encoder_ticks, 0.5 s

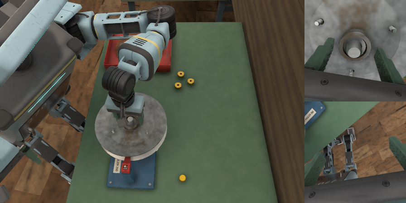R joints 20 136 45 115 -38 91 -131, 354 -247 355, 0 0 -100, 0 -100 0, 110. L joints 127 29 -82 118 -81 97 18, 410 84 158, 1 0 -100, -95 -31 -1, 70. Torso joints 357. Base. Camera 712 -210 882, -31 45 -84, 87 49 -6
2277,3596,2560,3360,1619,3083,560,110,3489,2381,1111,3389,1127,3148,2248,70,357,0,0,2048

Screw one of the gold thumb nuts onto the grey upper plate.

2278,3596,2561,3358,1620,3085,560,110,3528,2503,1135,3386,1181,3187,2209,43,356,0,0,2048
